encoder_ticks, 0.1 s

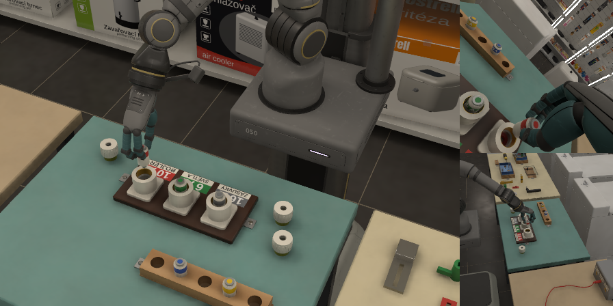R joints 28 1 1 119 34 30 -52, 455 -137 968, 1 0 -100, 100 0 1, 14, tips 13 24 104, 18 50 105, 3 52 105. Torso joints 499. Base. Camera 1153 365 1775, -65 -31 -69, -43 90 0
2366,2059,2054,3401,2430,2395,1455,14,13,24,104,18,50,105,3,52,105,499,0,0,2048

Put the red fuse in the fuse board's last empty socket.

2370,2072,2050,3412,2452,2380,1422,0,14,39,99,17,40,101,4,48,103,499,0,0,2048
